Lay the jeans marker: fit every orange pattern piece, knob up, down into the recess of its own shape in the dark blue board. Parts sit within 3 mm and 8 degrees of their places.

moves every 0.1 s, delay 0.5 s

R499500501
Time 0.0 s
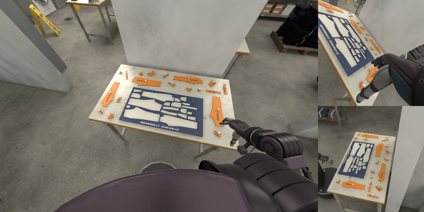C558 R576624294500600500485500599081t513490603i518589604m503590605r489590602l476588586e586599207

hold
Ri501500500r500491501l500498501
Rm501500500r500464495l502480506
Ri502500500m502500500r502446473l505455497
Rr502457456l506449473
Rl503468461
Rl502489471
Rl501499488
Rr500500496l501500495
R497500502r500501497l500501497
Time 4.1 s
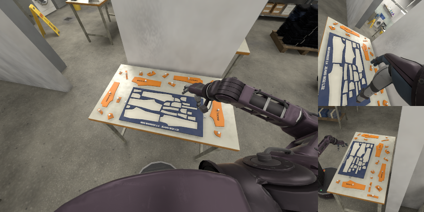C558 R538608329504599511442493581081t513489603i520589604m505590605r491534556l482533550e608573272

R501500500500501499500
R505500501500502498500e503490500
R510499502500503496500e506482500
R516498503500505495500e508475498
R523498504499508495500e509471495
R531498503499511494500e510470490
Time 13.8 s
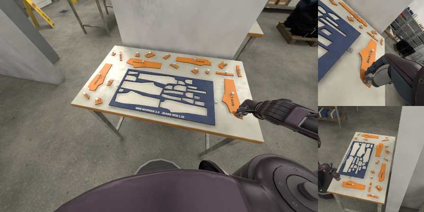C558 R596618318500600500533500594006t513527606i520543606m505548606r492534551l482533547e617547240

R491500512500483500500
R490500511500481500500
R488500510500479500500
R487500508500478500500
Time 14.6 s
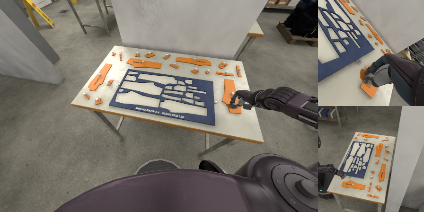C558 R591617329500600500488500599006t513527606i520543606m505548606r492534551l482533547e617548247

R484500499500471500500
R484499497500469500500
R484499496500467500500
R485500495500466500500
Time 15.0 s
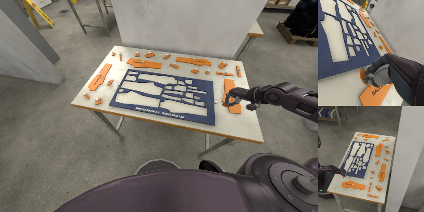C558 R585617331500600500455500590006t513527606i520543606m505548606r492534551l482533547e616548251

R485500495500465500500
R486500494501464500500
R486500493501463500500
R486500492500462499500
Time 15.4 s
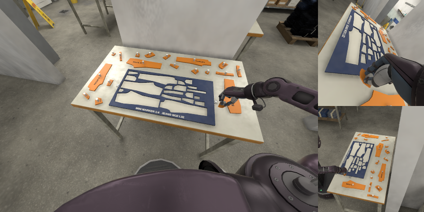C558 R579617330500600500422500562006t513527605i520543606m505548606r492534551l482533547e616550257

R486500492499461499500
R487499493500461500500e490505526
R487499492500461500500e489501526
R488499493500466500500e489492526
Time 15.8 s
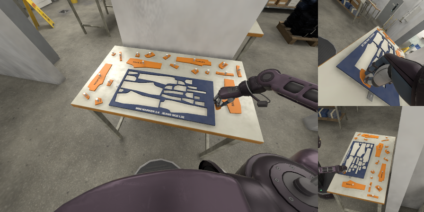C558 R573617327500600501400499509006t513527606i520543606m505548606r492534551l482533547e613553267

R490500494500471500500e489483525
R493500495500477500500
R496500496500485499500
R498500497500492499500
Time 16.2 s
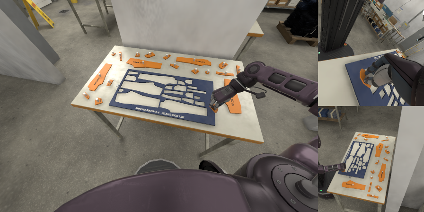C558 R568617324500600501408500461006t513527606i520543606m505548606r492534551l482533547e610555275

R498499498500496500500
hold
R499500499
Re498495503
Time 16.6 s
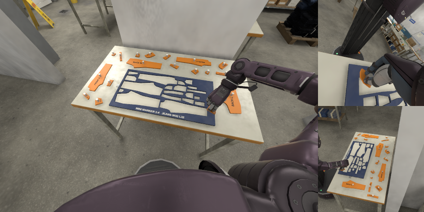C558 R565618322499600500430500429006t513527605i520543606m505548606r492534551l482533547e606551284

hold
hold
hold
B501499502
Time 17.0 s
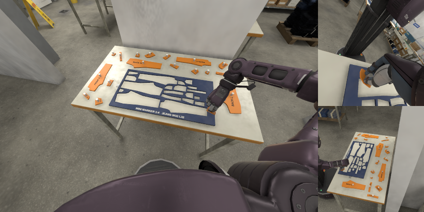C558 R564617321500600500434500425006t513527606i520543606m505548606r492534551l482533547e605550286

B507494512
B515486528
B524478544
B532472556
B538468565
